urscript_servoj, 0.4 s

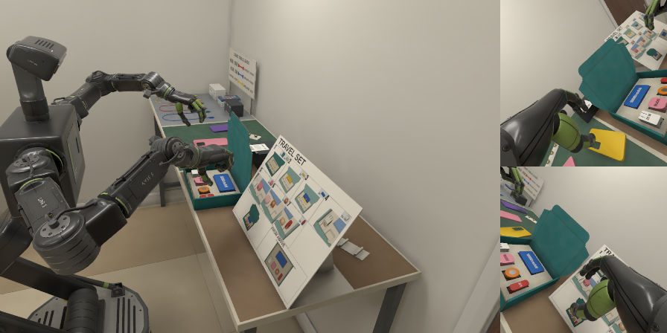R joints 97 71 -80 119 77 -46 26, 505 -210 185, 36 21 -91, 79 45 42, 56, tips 15 11 124, 23 82 126, 6 83 126, -10 40 66, -21 39 59. L joints 111 73 -95 119 78 -42 27, 504 223 186, 37 -20 -91, -79 44 -42, 45, tips 15 -17 124, 24 -76 125, 6 -77 125, -10 -40 66, -21 -39 60. Torso joints 318. Base. Camera 310 -1076 680, 28 84 -47, 96 -29 6
servoj([1.6967, 1.2466, -1.3897, 2.0775, 1.3426, -0.7980, 0.4613]) # right
rq_move(105) # right
set_thumb([0.015, 0.011, 0.124]) # right
set_index([0.023, 0.082, 0.126]) # right
set_middle([0.006, 0.083, 0.126]) # right
set_ring([-0.010, 0.040, 0.066]) # right
set_little([-0.021, 0.039, 0.059]) # right
servoj([1.9385, 1.2787, -1.6614, 2.0811, 1.3666, -0.7297, 0.4739]) # left
rq_move(136) # left
set_thumb([0.015, -0.017, 0.124]) # left
set_index([0.024, -0.076, 0.125]) # left
set_middle([0.006, -0.077, 0.125]) # left
set_ring([-0.010, -0.040, 0.066]) # left
set_little([-0.021, -0.039, 0.060]) # left
set_torso([0.318])
set_base([0.000, 0.000, 0.0000])

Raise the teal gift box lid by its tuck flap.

servoj([1.6940, 1.2418, -1.3759, 2.0736, 1.3488, -0.8092, 0.4587]) # right
rq_move(107) # right
set_index([0.023, 0.081, 0.126]) # right
servoj([1.9328, 1.2769, -1.6418, 2.0756, 1.3786, -0.7422, 0.4648]) # left
rq_move(135) # left
set_ring([-0.010, -0.040, 0.065]) # left
set_torso([0.305])
set_base([0.000, 0.000, 0.0001])
